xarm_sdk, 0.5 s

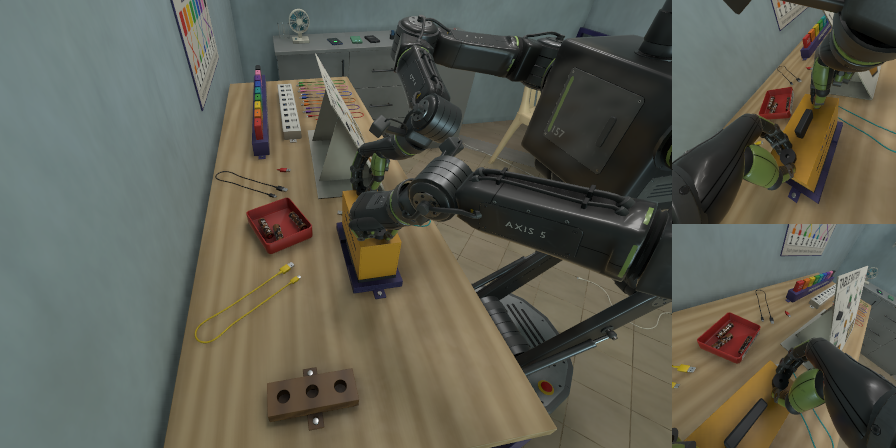R 509 -68 140, 26 11 -96, 33 -94 -1, 19, tips 15 29 124, 23 63 125, 7 63 125, -10 43 56, -22 42 51. L 512 71 139, -20 -22 -96, -75 66 0, 18, tips 15 -31 124, 23 -64 126, 6 -63 124, -10 -43 56, -22 -42 51. Base. Camera 671 503 566, -13 -73 -67, -98 18 0
right.set_servo_cartesian([509.0, -68.4, 139.9, -179.2, -16.6, 19.1])
right.set_gripper_position(167)
right.move_thumb(15.1, 29.2, 124.3)
right.move_index(23.1, 63.2, 124.9)
right.move_middle(6.5, 62.9, 125.5)
right.move_ring(-10.2, 42.7, 56.2)
right.move_little(-22.0, 41.7, 50.6)
left.set_servo_cartesian([511.7, 70.6, 139.4, 179.8, -17.2, -131.5])
left.set_gripper_position(160)
left.move_thumb(14.5, -30.6, 123.9)
left.move_index(23.4, -64.3, 125.5)
left.move_middle(6.3, -62.9, 124.5)
left.move_ring(-10.0, -43.2, 55.8)
left.move_little(-21.9, -41.9, 51.0)
base.move(0.0, 0.0, 0.0)

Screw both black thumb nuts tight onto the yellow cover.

right.set_servo_cartesian([508.8, -68.7, 139.0, -178.6, -16.9, 30.5])
right.set_gripper_position(237)
right.move_thumb(15.4, 24.4, 124.4)
right.move_index(23.5, 68.0, 125.1)
right.move_middle(6.6, 67.7, 125.5)
right.move_ring(-10.7, 42.1, 56.0)
right.move_little(-21.4, 41.3, 51.1)
left.set_servo_cartesian([511.5, 70.5, 139.8, 179.8, -17.3, -128.5])
left.set_gripper_position(230)
left.move_thumb(14.3, -25.7, 124.2)
left.move_index(23.5, -69.1, 126.0)
left.move_middle(6.4, -67.6, 124.9)
left.move_ring(-10.2, -43.5, 55.5)
left.move_little(-21.3, -41.1, 51.2)
